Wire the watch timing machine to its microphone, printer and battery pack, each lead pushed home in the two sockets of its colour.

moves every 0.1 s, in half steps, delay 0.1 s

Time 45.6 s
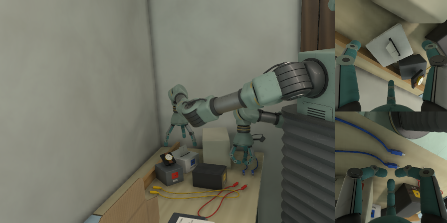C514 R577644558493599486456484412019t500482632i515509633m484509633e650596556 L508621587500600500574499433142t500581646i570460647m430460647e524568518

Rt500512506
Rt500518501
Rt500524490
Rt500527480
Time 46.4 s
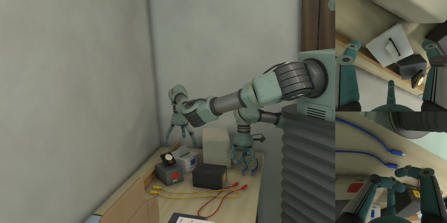C514 R577644558493599486456484412024t500524608i515509633m484509633e650596556 L508621587500600500574499433142t500581646i570460647m430460647e524568518

hold
hold
hold
R502496500
hold
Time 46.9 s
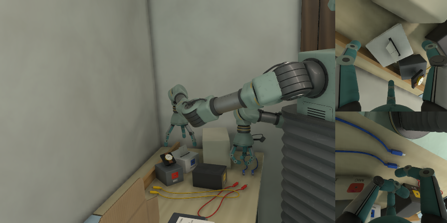C514 R577644558493599486456484412026t500529603i515509633m484509633e650596556 L508621587500600500574499433142t500581646i570460647m430460647e524568518

hold
Rt500500499
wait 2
R504514511500498500500t500499498
R507532521500496500500
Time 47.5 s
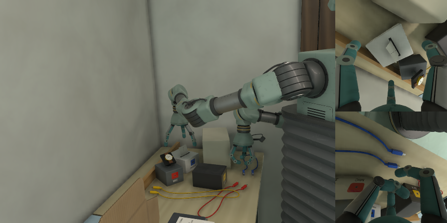C514 R577644558493599486456484412026t500529602i515509633m484509633e650596556 L508621587500600500574499433142t500581646i570460647m430460647e524568518

R507548525
R508554519t500500501
R506550511502498500500
R505540503
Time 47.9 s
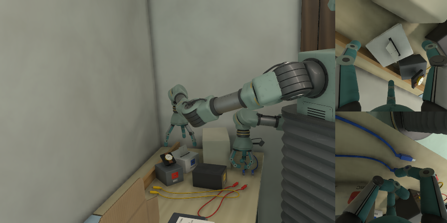C514 R577652562494599485457484411026t500528601i515509633m484509633e650597555 L508621587500600500574499433142t500581646i570460647m430460647e524568518

R504526499t500499498
hold
Ri502501504
R504514501t500500499
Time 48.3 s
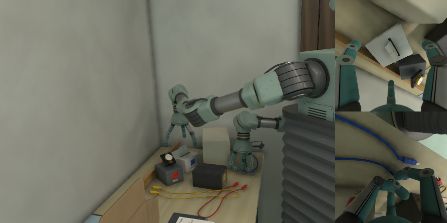C514 R577654562493599486458484411023t500527599i512508626m484509633e650598554 L509620587500600500574500433142t500581646i570460647m430460647e524568518

hold
hold
Rt500500501
Ri497498501m505498501
Rt500501502m506497498
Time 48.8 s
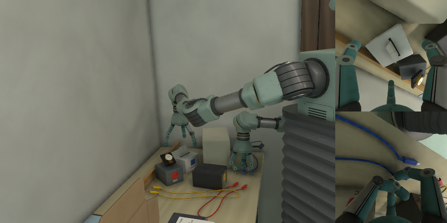C514 R577654562493599485458484411024t500527598i512508625m484509633e650598554 L509620587500600500574499433142t500581646i570460647m430460647e525568519

Rm507496498
Rt500500498m507496496
Rt500499498m507496496
Ri499500500m507496496
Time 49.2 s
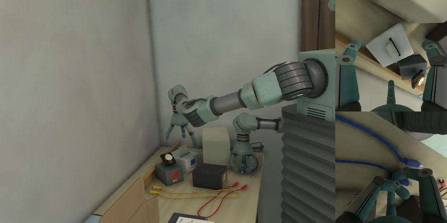C514 R577656562494599486458484411017t500528600i510506626m490506631e650598554 L508621587501600500574499433142t500581646i570460647m430460647e524568518

Ri499499500m507496495
hold
Ri499500501m505498496
Rt500501501i499500502
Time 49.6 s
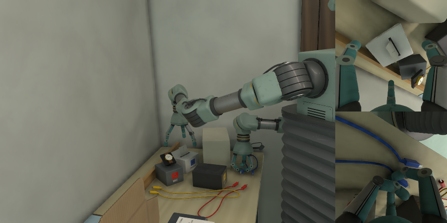C514 R577656562494599486458485411014t500527598i510504625m493503630e650598554 L508620587500600500574499433142t500581646i570460647m430460647e524568518

Ri498499501m504499498
Rt500501502m503499498
Ri498499500
Rt500499499
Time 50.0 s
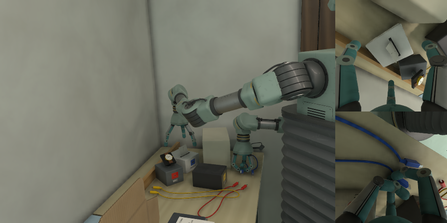C514 R577656562494599486458485411011t500528600i509504627m496501628e650598554 L508621587500600500574499433142t500581646i570460647m430460647e524568518

hold
Rt500489513i500502507m494504505
R502494498t500464531i508507508m487509505
R502488498t500454530i514510507m485510504
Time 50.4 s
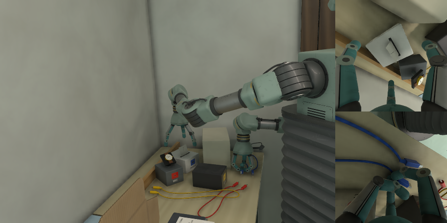C514 R577656562494599486458485411010t500526601i509504628m496501628e650598554 L508621587500600500574499433142t500581646i570460647m430460647e524568518

R502472498t500463519i516512505
R503452497t500478508i514510504
R504430499t500492502i509506501
R504420499i500499499
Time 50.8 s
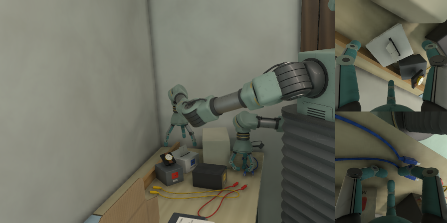C514 R577653562494599486458485411028t500481632i522514635m481511632e650597555 L508621587500600500574499433142t500581646i570460647m430460647e524568518

R502436500i495496498
R502460498
hold
hold
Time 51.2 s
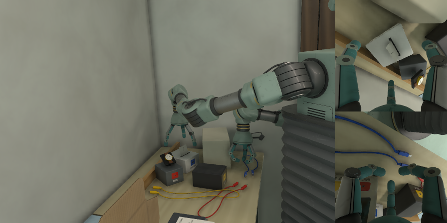C514 R577643562494599486458485411030t500478632i522513634m481511632e650594558 L508621587500600500574499433142t500581646i570460647m430460647e524568518

Ri499499499
hold
R501488496t500504500i495497499m504498500
R496472493t500505498i492496496m507496496e489494498
R495470485500500502500t500502500i498499500m502499500e489494498
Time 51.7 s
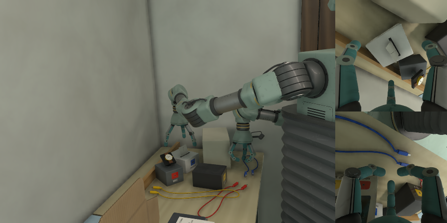C514 R577642562494599486458485411027t500478632i519511632m481511632e650594558 L508621587500600500574499433142t500581646i570460647m430460647e524568518

R497484476498500502500t500505497i493496496m507496496e492504491
R501506475t500512493i485491489m515491489
R504524481t500501500i498499500m502499500
R504526491t500496503i505503504m495503504
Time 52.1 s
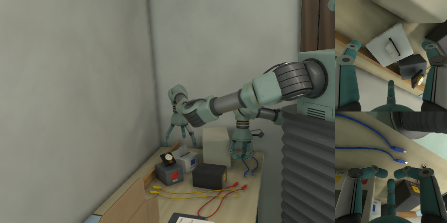C514 R576640559493599486458484411009t500486629i510506628m490506628e649595557 L508621587500600500574499433142t500581646i570460647m430460647e524568518

R503518497t500493505m491506507
hold
hold
hold
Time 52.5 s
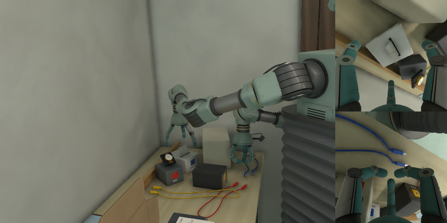C514 R576643558493599486458484411018t500482632i515508632m485508632e649596556 L508621587500600500574499433142t500581646i570460647m430460647e524568518

hold
Rt500512507
Rt500518501
Rt500524490
Rt500527479
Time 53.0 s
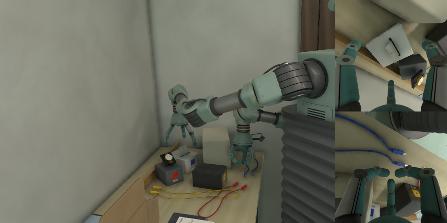C514 R576644558493599486458484411016t500487636i515509632m484509632e649596556 L508621587500600500574499433142t500581646i570460647m430460647e524568518

Rt500524477
Rt500521477
Rt500513484
hold
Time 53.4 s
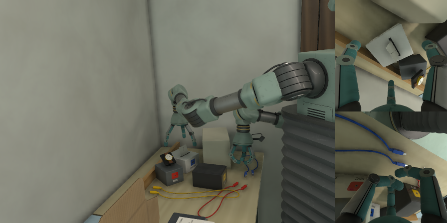C514 R576644558493599486458484411022t500522612i515509632m484509632e649596556 L508621587500600500574499433142t500581646i570460647m430460647e524568518

hold
R513514493500518500500t500500497
R522532487500534500500
R526550486500540500500
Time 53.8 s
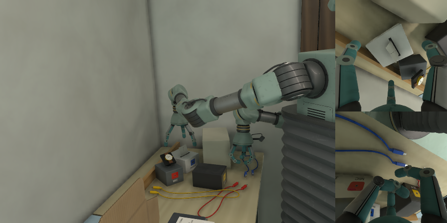C514 R576644558493599486458484411026t500529603i515509632m484509632e650597556 L508621587500600500574499433142t500581646i570460647m430460647e524568518

R520554488500536500500t500500501
R513550493t500500501
R507542494t500499498
R503526497500504502500t500499498
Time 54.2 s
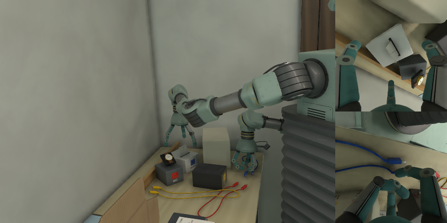C514 R579652556490599487440484422026t500528602i515509632m484509632e654602552 L508620587500600500574499433142t500581646i570460647m430460647e524568518

Rt500499498
Rt500500499
R502498500
hold
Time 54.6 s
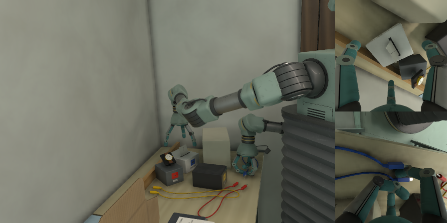C514 R579656556489599487438484423025t500527599i515509632m484509632e655604551 L508621587500600500574499433142t500581646i570460647m430460647e524568518

Rt500500501
Ri496497501m504497501
Rt500501502i494496499
Rm504497501
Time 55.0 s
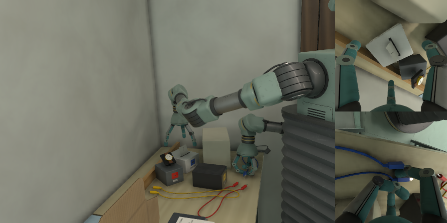C514 R579656556489599487438483423023t500527600i514508632m486508633e655604551 L508621587500600500574499433142t500581646i570460647m430460647e524568518

Rt500500498i494496497m507496496
Rt500499498i494496497
Ri493497497
Ri493498496
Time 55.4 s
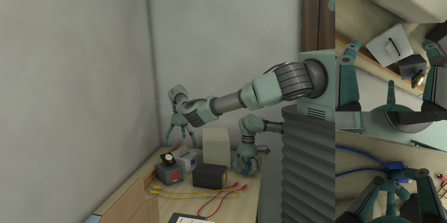C514 R579656556489599487438484423016t500528599i509504631m490505631e655604551 L508621587500600500574499433142t500581646i570460647m430460647e524568518

Ri494499497m505499498
hold
Rt500500501
hold
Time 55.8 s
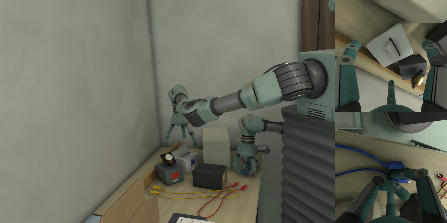C514 R579656556489599487438484423015t500527599i508503631m489504631e655604551 L508621587500600500574499433142t500581646i570460647m430460647e524568518

Rt500501502
hold
hold
R503484497 L511468496502504498500t500490500i494504500m507504500
R503470497 L519440492503508495500t500487500i490505499m510506500
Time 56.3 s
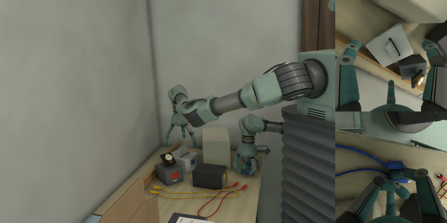C514 R579656556489599487438484423015t500528601i508503631m490504631e655604551 L508621587500600500574499433142t500581646i570460647m430460647e524568518

R504452499500502502500 L536406484508514488500t500488500i491505499m510505500
R506442501499506504500 L554392476510522479500t500492500i491505499m509505499
R511436504495516513500 L582396464515530472500t500495500i490506500m510505500
R518438506490526522500e544514513 L605412455517536466500t500496500i489506500m510506500
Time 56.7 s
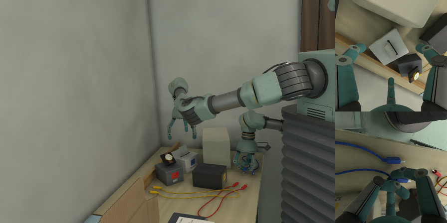C514 R579651556488599488438483424016t500528601i508503631m489504632e656603553 L513609586506600503569498428119t500567647i559466647m442466647e520564515

R527444513487532527500e563526507 L628444446521540463500t500495500i489506500m510506500
R534452515484534530500 L639468442524544460500t500493500i490506500m510506500
R536460517482534530500 L647488440530546457500t500492500i490506500m510506500
R534464517480534531500 L647496440534546456500t500492500i490506497m510506497
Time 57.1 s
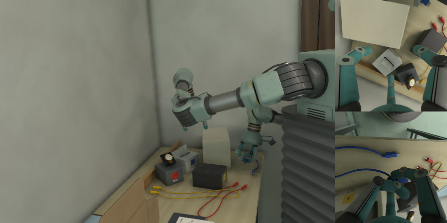C514 R582642558474595485430470435015t500528601i508503631m489504632e664606555 L531598579525596511552496415096t500560647i546473646m453473647e515564506

R532466516480534531500 L649500440538544457500t500492500i490506494m510506494e516588439
R532466516478534531500 L647500440540542459500t500492500i490506490m510506490e527596443
R534466515478532529500 L647504440541540463500t500492500i489507489m511506489e540604449
R534466517476532530500 L645510443540536465500t500488494i490506492m510506492e551608450
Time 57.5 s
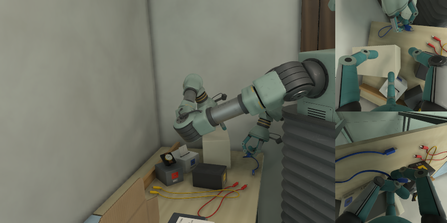C514 R587636561455587481426451453016t500528601i508503631m489504632e676611553 L555598570550585519529505404069t500550647i534481641m466481641e516577495

R537464519474530530500 L638526446538532469500t500488490i491505495m509505495e565614451
R537464519472528531500 L623542454535526472500t500489488i498501498m504502498e578614453
R538466516473526526500 L585556478528520478500t500488491i496502499m504502499e578602465
R537472513474522524500 L546560505521514483500t500491495e574580482
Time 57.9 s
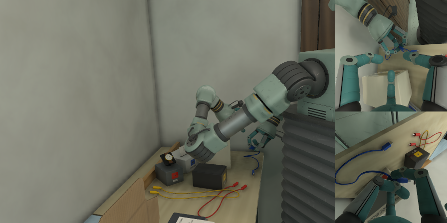C514 R591631563440577479428436472016t500528601i508503631m489504632e686615549 L575600562566571525515520403045t500537640i524486633m476486633e525594487

R538482506479518519500 L527556523514508491500t500492498e562556501
R535494501485512515500 L524548528t500496500i500500501m500501500
R526500497 L524530517t500503502i495503498m506503498
Lt500506501i499500500m501500500
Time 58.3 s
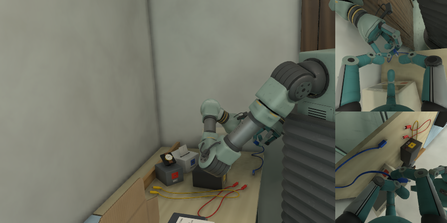C514 R597627565427565477435424491015t500528601i508503631m489504632e694618545 L584610563574561527509531405034t500526633i521488632m479488632e535605485

Lt500498499i499500500
Li502499501m498499501
hold
hold
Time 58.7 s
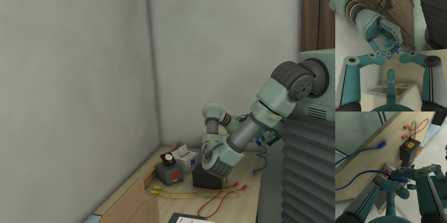C514 R598627565426563477437423493016t500528601i508503631m489504632e696619543 L586612564574561527509531405032t500526633i520488632m480488632e537607485

hold
L502498500
R502498498 L500500500
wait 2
R502498498498500500500
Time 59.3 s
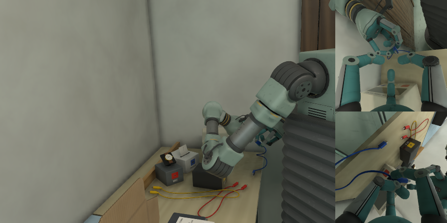C514 R598627565426563477437423493015t500528601i508503631m489504632e696619543 L586613565574561527509531405032t500524633i521488633m480488633e537607485

hold
R502498500
R502498500
Lt500499502i494503502m506503502
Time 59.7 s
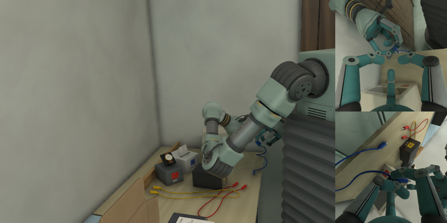C514 R598627565426563476437423493016t500528601i508503631m489504632e696619543 L586613565574561527509531405032t500524633i521488633m480488633e537607485

hold
Li494503502m506504502
Lt500500502i494504502m506504502
Li494504501m506504501
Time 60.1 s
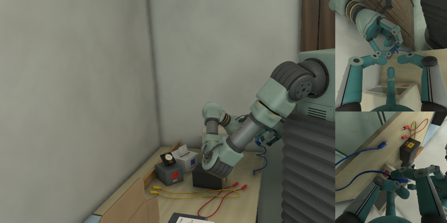C514 R598627565426563476437423493015t500528601i508503631m489504632e696619543 L586613565574561527509531405023t500524635i515491635m485491635e537607485

Li494504501m506504501
Lt500501501i494504501m506503501
Li494503501m506503501
Lt500501501i494503501m506503501
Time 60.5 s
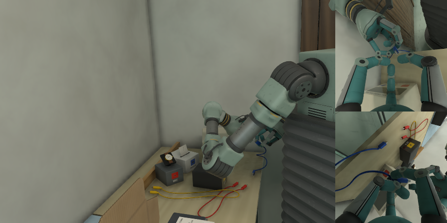C514 R598627565426563476437423493016t500528601i508503631m489504632e696619543 L586613565574561527509531405013t500524636i509495637m492495637e537607485

Li494503500m506504500
Li494503500m506504500
Lt500501501i493503500m506503500
Li495502501m505501501
